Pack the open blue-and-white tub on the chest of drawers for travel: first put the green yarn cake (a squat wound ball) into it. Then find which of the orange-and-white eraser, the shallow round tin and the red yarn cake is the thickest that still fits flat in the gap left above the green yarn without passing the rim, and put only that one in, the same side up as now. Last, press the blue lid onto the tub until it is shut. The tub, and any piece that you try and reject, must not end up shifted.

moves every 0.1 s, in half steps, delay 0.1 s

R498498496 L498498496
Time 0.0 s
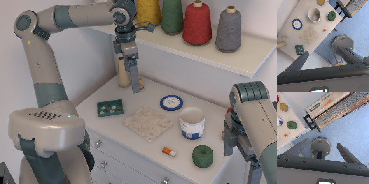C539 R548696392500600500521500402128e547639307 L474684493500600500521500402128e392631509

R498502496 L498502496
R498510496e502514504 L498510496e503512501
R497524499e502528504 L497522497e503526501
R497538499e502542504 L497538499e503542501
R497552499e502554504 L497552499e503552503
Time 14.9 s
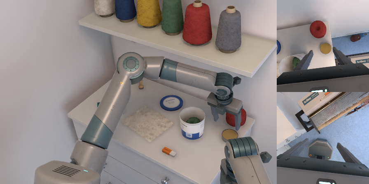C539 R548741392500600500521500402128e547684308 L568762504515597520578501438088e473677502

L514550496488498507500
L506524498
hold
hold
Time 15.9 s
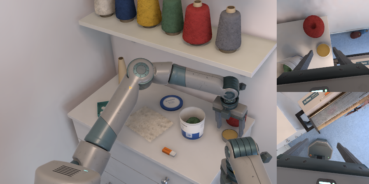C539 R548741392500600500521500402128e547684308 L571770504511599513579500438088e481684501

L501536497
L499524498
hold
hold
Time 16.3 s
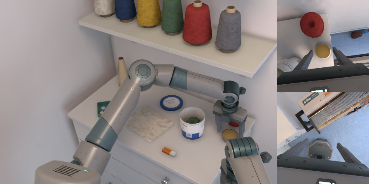C539 R548742392500600500521500402128e547684308 L571776504510599513579500438088e482686502

L498500496
hold
hold
L499498498501500502476
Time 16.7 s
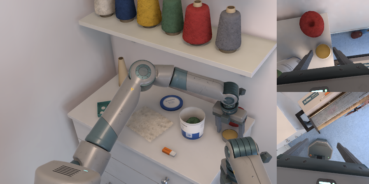C539 R548741392500600500521500402128e547684308 L571776504511599513579500438088e482686502

hold
hold
hold
hold
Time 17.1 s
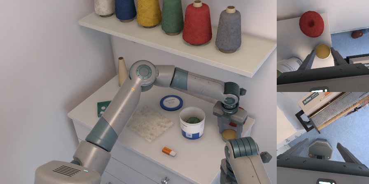C539 R548741392500600500521500402128e547684308 L572777504510599513579500438069e483686501

L497496499500500500495
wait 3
L491472493501502497500
L480444489503502497500
L462412481507504495500
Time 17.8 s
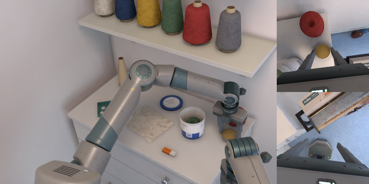C539 R548742392500600500521500402128e547684308 L571775504510599513579500438069e482686502

L445390478508504494500
L435378480508504494500
L431374486507504495500
L430386499
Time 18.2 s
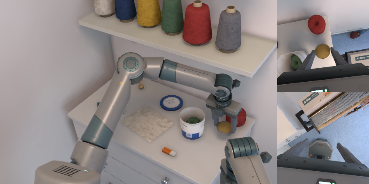C539 R548741392500600500521500402128e547684308 L564760501514598517577500437069e473677502

L427402513499502503500
L419428530495500504500
L408450545495498504500e421510540
L395476559495496504500
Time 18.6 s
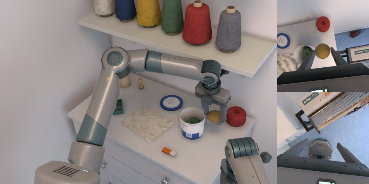C539 R548741392500600500521500402128e547684308 L553745503514598516577500436069e460671504

L388496564495494504500
L400514562496496506500
L421522549496496506500
L450518530
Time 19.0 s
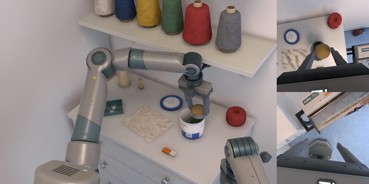C539 R548741392500600500521500402128e547684308 L537745513512598514578499438069e445676513

L474510515
hold
hold
hold
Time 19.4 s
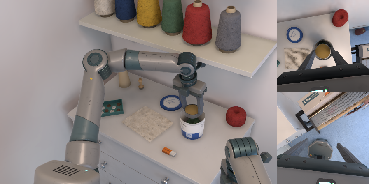C539 R548742392500600500521500402128e547684307 L532747516510599513579500438069e440679515

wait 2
L497516497
L497534497
L495552498
L497558497
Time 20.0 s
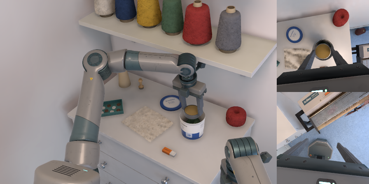C539 R548741392500600500521500402128e547684308 L532749516510599513579500438069e440680516

L497556499499500498500
L498550496
L499532498
L499516498
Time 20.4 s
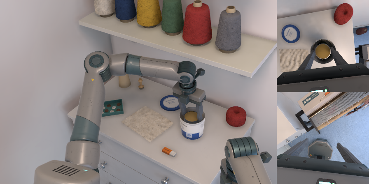C539 R548741392500600500521500402128e547684308 L532758516510599513579500438069e440683518

hold
hold
hold
L497498497500500500510
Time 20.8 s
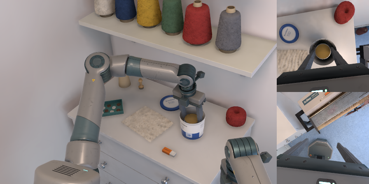C539 R548741392500600500521500402128e547684307 L532760516510599513579500438069e441684518

L497498497500500500503
hold
hold
L499498498
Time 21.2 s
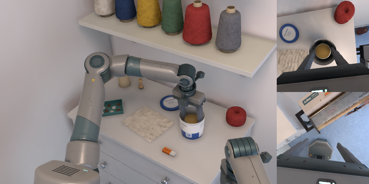C539 R548741392500600500521500402128e547684307 L532760516510599513579500438072e440684518

hold
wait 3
L499478498
L499458498
L498438496
